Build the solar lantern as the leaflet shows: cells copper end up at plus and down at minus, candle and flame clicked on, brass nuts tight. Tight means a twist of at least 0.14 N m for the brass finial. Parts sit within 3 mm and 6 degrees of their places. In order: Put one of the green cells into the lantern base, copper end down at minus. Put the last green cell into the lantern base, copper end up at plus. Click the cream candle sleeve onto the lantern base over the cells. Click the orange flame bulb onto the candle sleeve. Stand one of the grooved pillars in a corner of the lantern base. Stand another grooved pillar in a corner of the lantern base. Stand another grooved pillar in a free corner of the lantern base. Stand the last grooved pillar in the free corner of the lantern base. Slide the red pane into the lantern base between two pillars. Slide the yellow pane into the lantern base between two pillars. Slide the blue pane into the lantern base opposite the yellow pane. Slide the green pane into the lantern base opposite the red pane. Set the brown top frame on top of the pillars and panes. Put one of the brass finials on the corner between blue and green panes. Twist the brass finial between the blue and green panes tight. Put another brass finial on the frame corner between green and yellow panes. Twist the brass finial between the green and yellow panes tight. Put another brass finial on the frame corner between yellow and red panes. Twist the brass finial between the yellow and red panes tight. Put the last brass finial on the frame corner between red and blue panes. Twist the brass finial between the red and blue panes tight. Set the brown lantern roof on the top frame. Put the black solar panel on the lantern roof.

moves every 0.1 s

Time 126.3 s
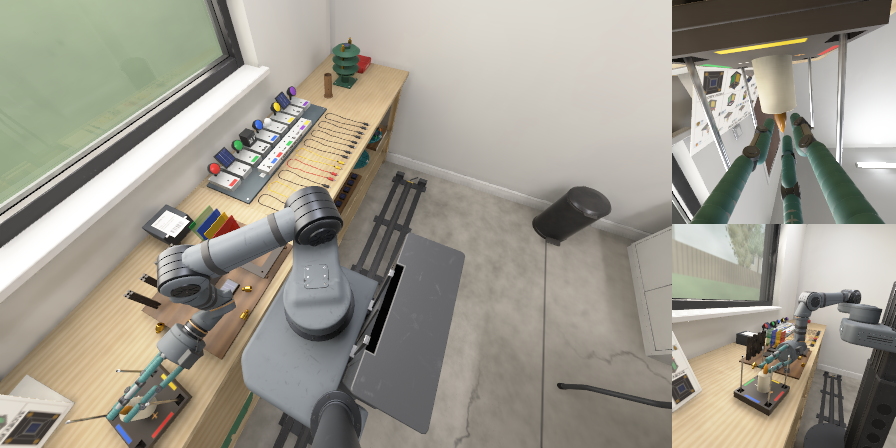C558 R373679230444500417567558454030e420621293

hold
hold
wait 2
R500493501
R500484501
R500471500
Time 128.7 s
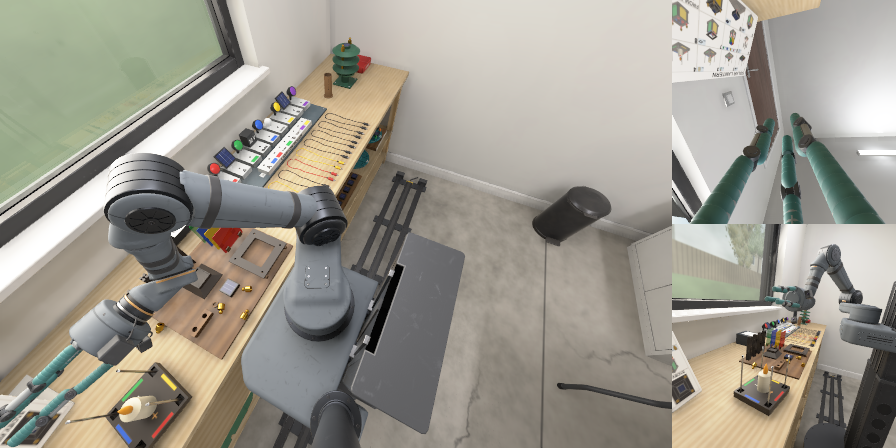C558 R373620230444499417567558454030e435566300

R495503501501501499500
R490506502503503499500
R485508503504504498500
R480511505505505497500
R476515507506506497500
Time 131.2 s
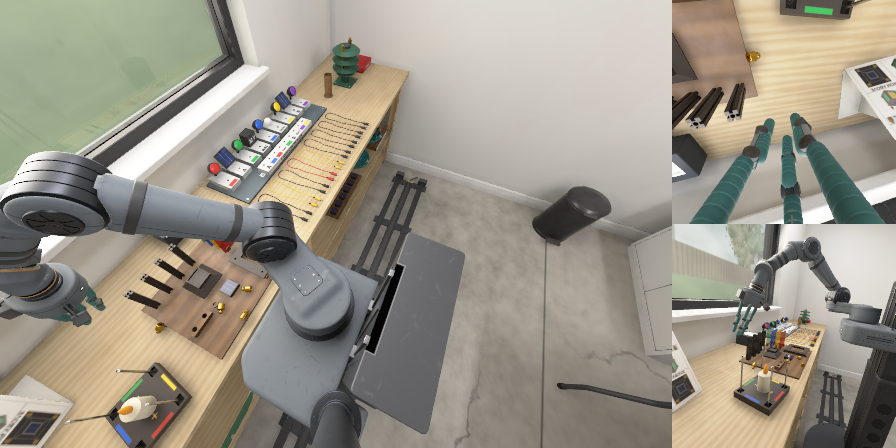C558 R339665283471596496509498400030e410564298

R515493528496536486500
R516493524497533487500
R516492519498529488500
R514492514498526490500
R513492511499523492500
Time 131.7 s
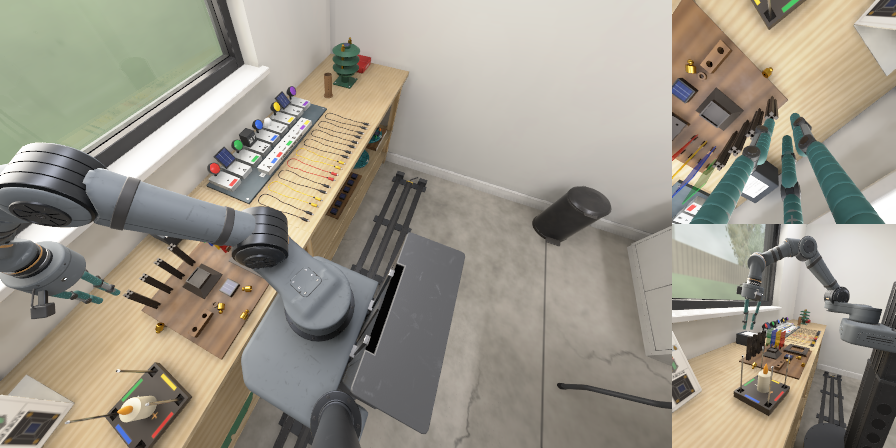C558 R347660294492600500453496412030e406563301

R511493509499519493500
R509494506499514494500
R506496504500510496500
R503498502500506498500
hold
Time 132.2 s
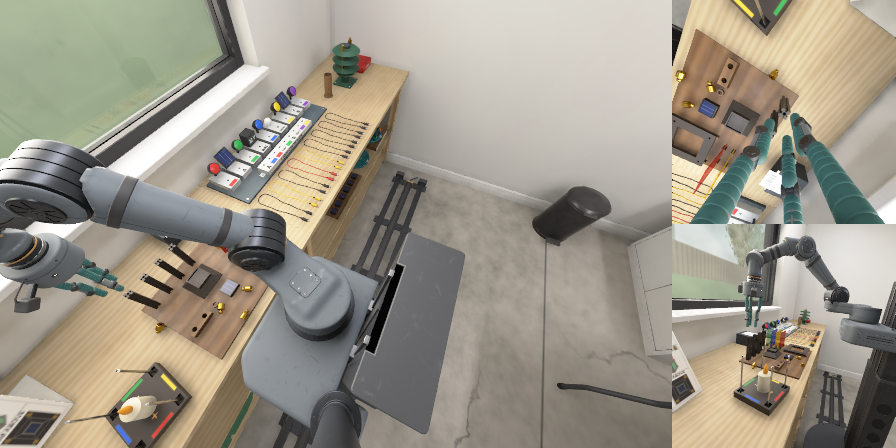C558 R350658297500600500436500423030e405563302

R501500500
hold
R500500500
R500500500500500500510
R500504500
R500509500
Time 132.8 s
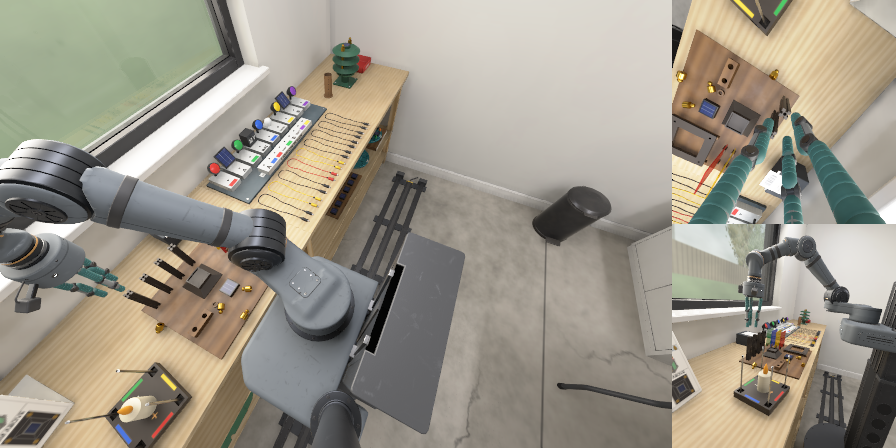C558 R350658296500600500436500423033e405563302

R499511500501500499500
R499510500
R500507500
R501503500
hold
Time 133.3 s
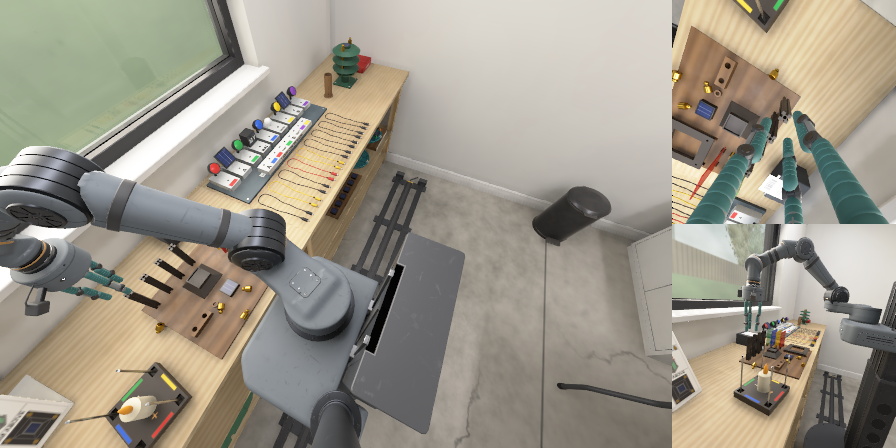C558 R350663296501600501436501423040e404565301

R500500500
hold
hold
R500505500500499500500
R500511500
R499519500500498501500
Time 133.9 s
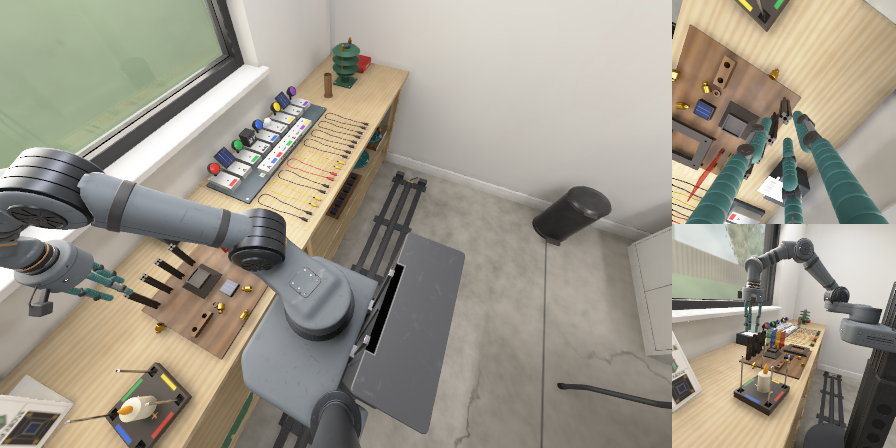C558 R350665296501600501436501423040e403566301

R499524500500497501500
R499525499
R499522500500499500500
R500517500
R500511500
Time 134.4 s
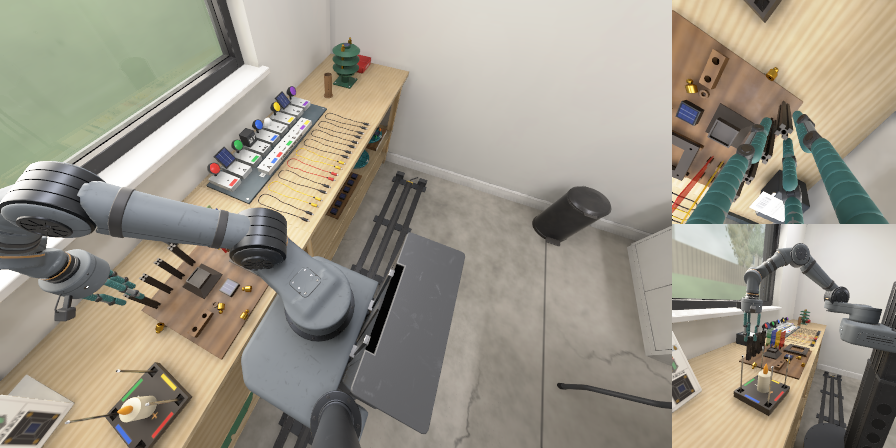C558 R350677296500600501439501421040e399572301

R500505500
hold
hold
hold
R500500500500500500460
hold
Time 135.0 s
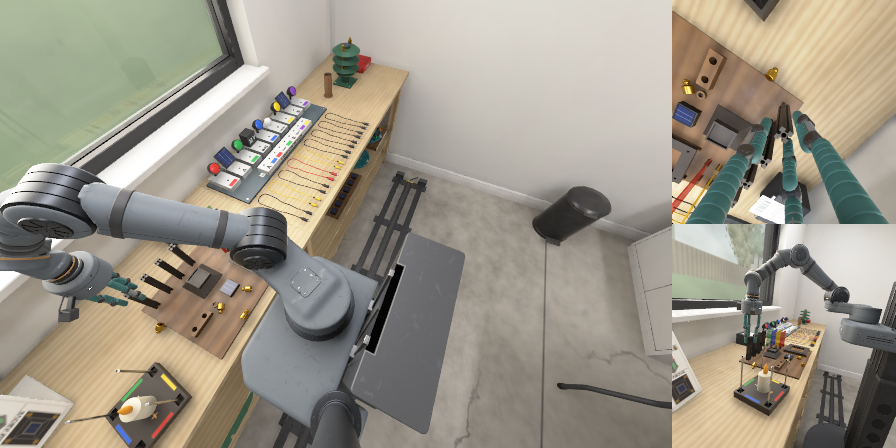C558 R350679296500600501439501421039e399572301

hold
hold
hold
hold
hold
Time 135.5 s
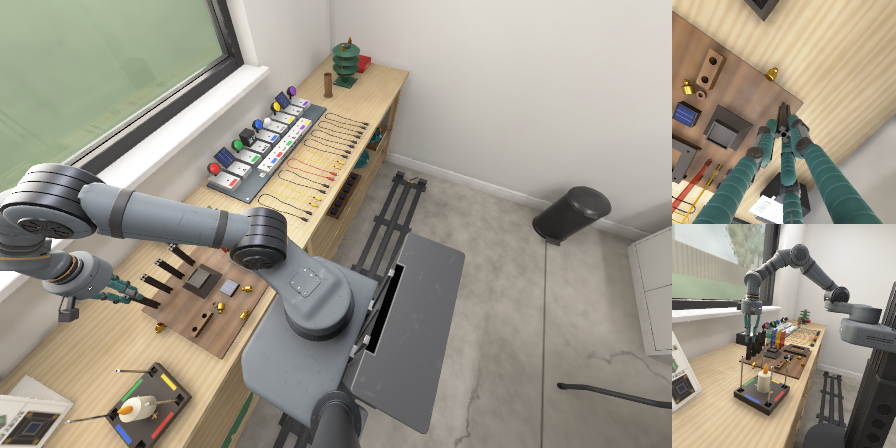C558 R350679296500600501439501421023e399572301

hold
hold
hold
hold
hold
R500493500
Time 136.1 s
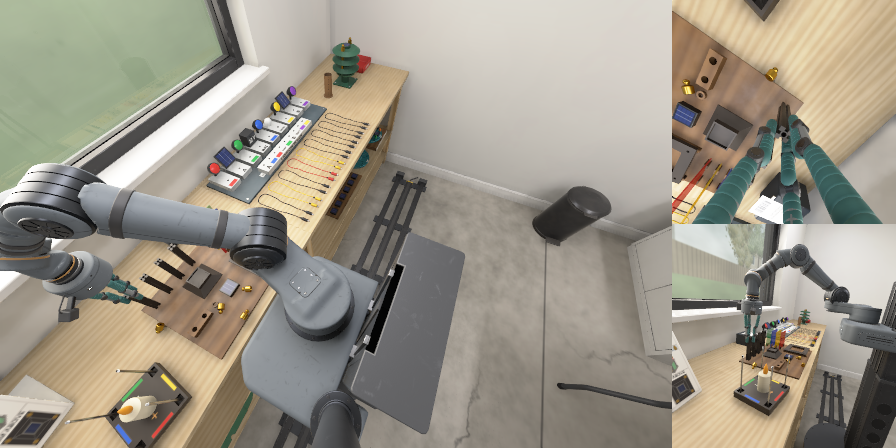C558 R350679296500600501439500421023e399572301

R500485500
R500474500
R501467498
R504463490500502500500
R508463479500504500500
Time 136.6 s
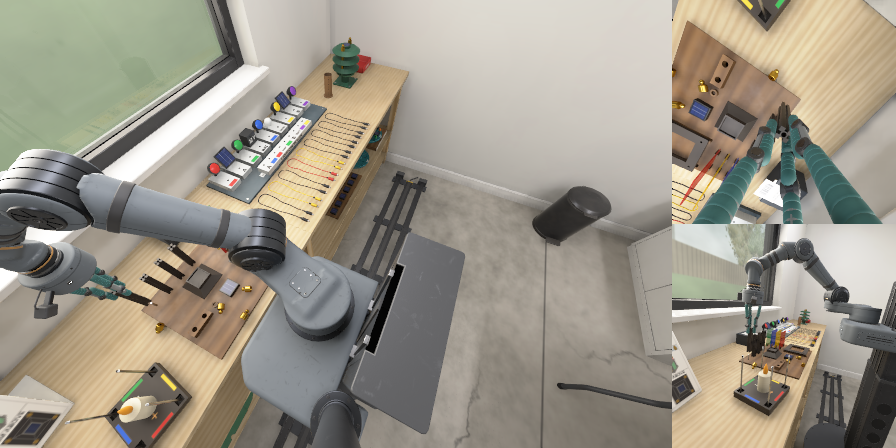C558 R350666296500600500438500421023e404565300

R513463468500505500500
R517463460500505499500
R518463455500505499500
R518466453500505499500
R519469452500506499500
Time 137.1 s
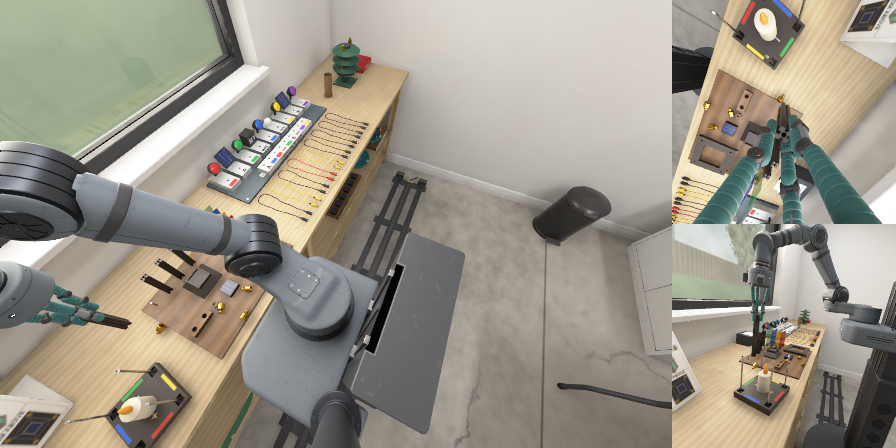C558 R358646276499600500431500427023e414554290

R519472451500506500500
R518478454500505500500
R516486459500504499500
R511496473
R506504487499502500500
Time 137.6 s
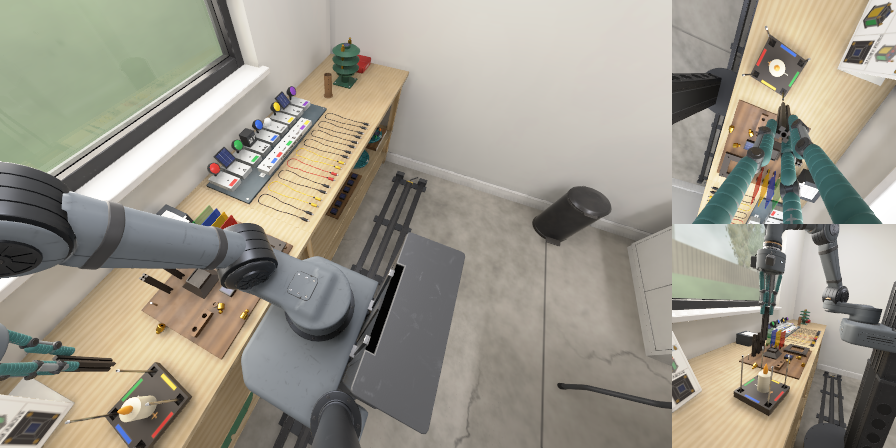C558 R368634251500600501425501434023e419550279

R502505496499501500500
R500502499
R500501499
hold
R500500500
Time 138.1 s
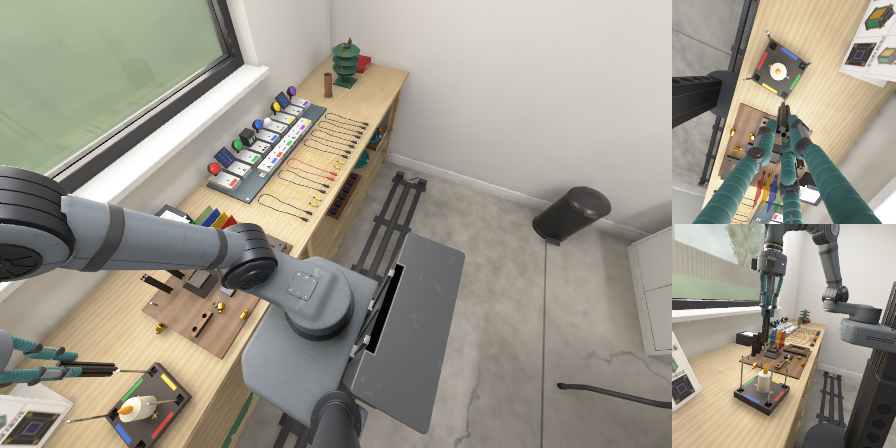C558 R369636250500600500424500435023e419550278

hold
hold
hold
R499504499
R498508499499501500500
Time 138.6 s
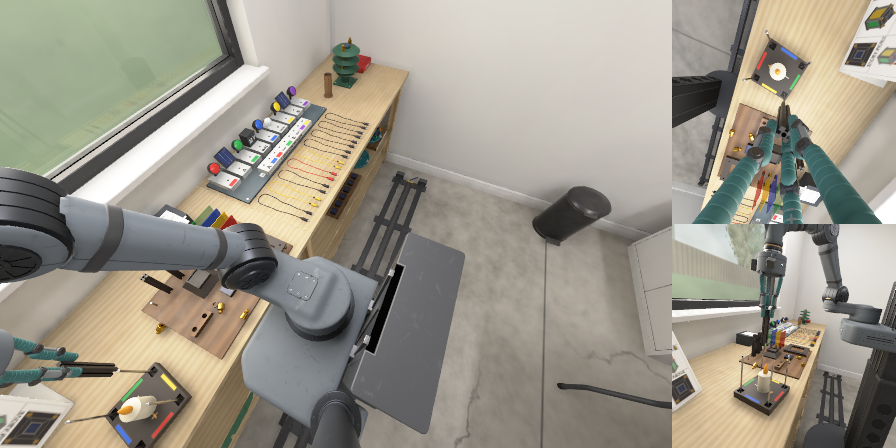C558 R368637249500600500424500435023e419550278

R499510499
R500509500
R500508500
R500506500
R500504500
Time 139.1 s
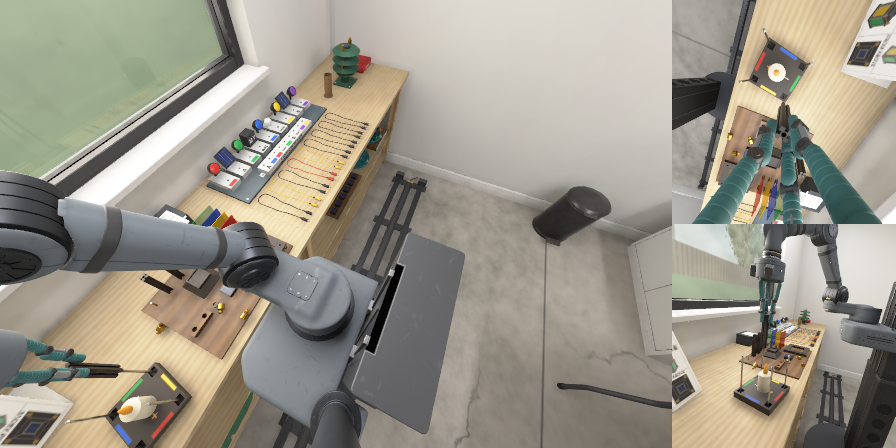C558 R368641249500600499424500435023e418552278

hold
hold
hold
R500506500
R500514500
R500522500
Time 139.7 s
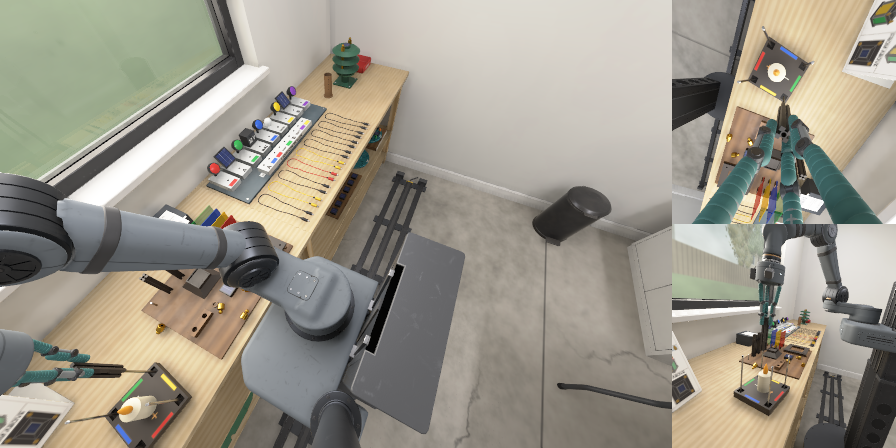C558 R368645249500600499424500435023e417552278

R500527500
R500530500
R500530500
R500530500
R500529500
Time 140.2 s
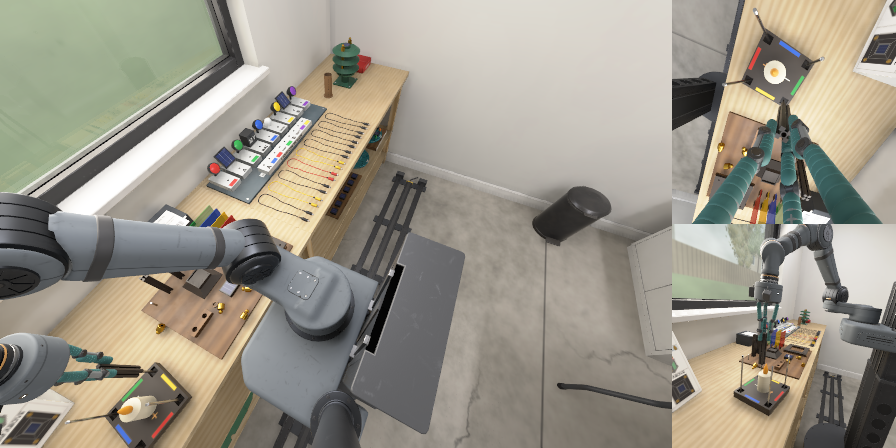C558 R368659249500600500424500435023e412558275

R500529500
R500528500
R500524500
R500518500
R500512500
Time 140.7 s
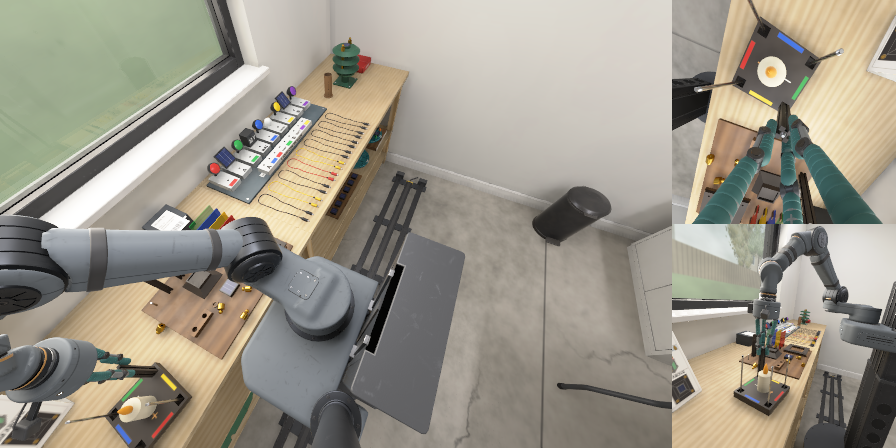C558 R368674249500600500424500436023e408564273

R500509500
hold
R500501500
hold
hold
R500501500500500500511
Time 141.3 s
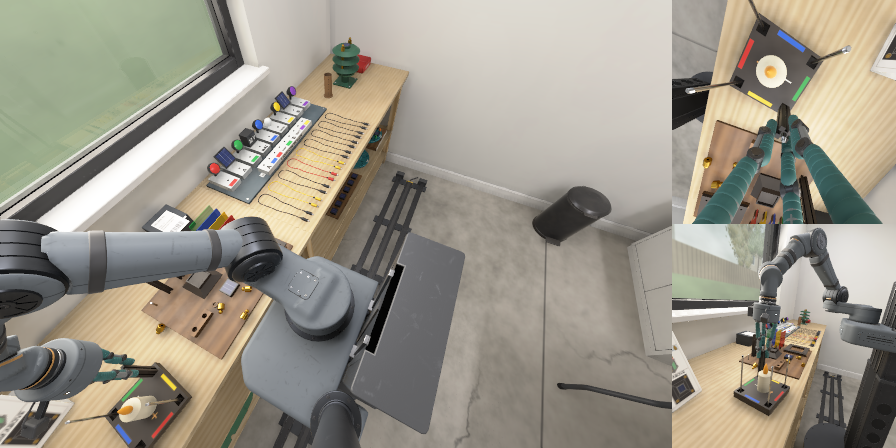C558 R368677249500600500424500435023e407565273

hold
hold
hold
hold
hold
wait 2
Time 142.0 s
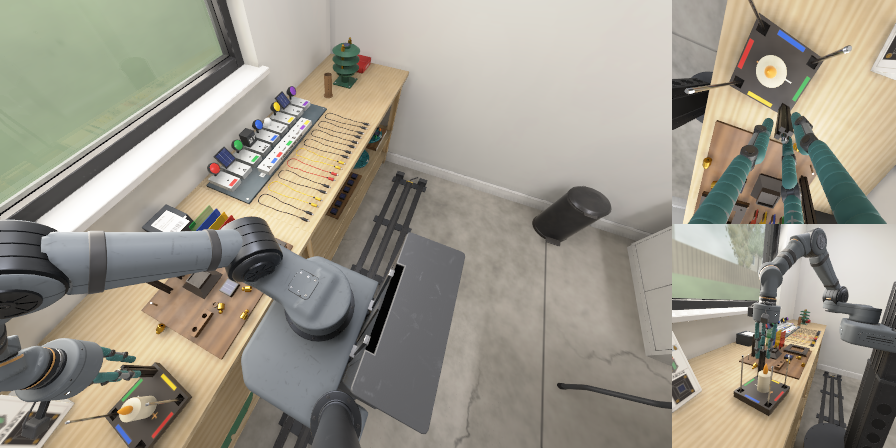C558 R368678249500600500424500435034e407565273

R500493500
R500484500500500500506
R500475500
R499470503500499500500
R497473513500498500500
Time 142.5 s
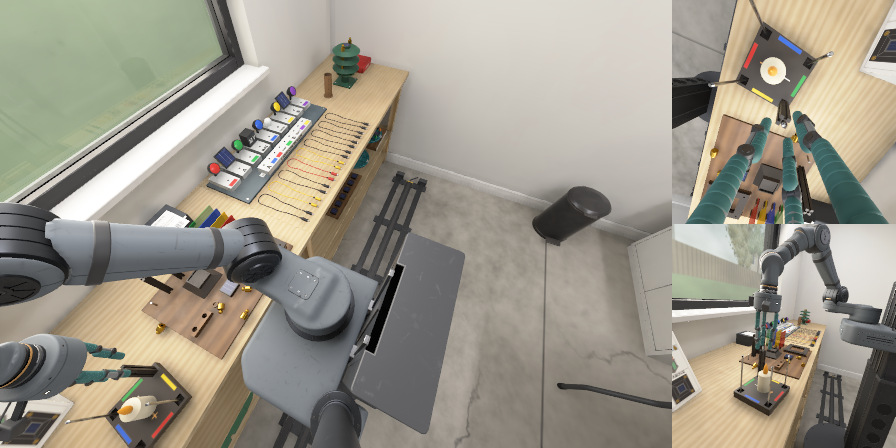C558 R368668250500600499424499435040e410560275

R495479526500497500500
R492487542500496499500
R489494554500496499500
R487500559500496500500
R488503559501496500500
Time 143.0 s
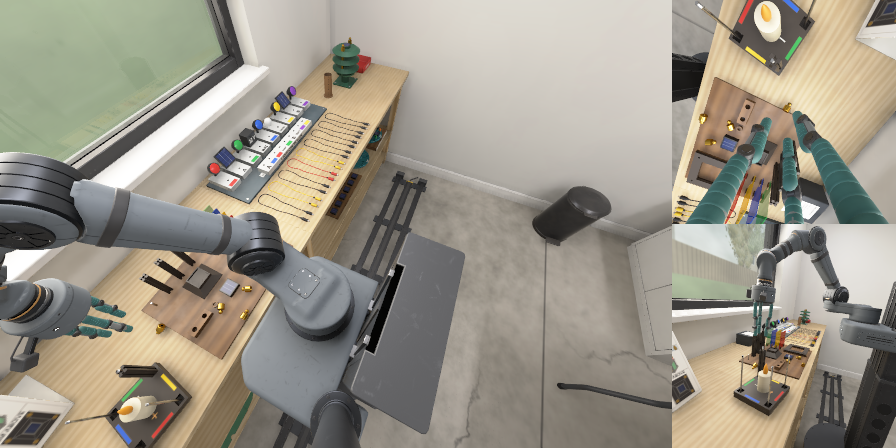C558 R363661273500600499429499430040e411557289

R488504558501496500500
R488503557501495500500
R489502554500496500500
R491502548500497500500
R493501534501497500500
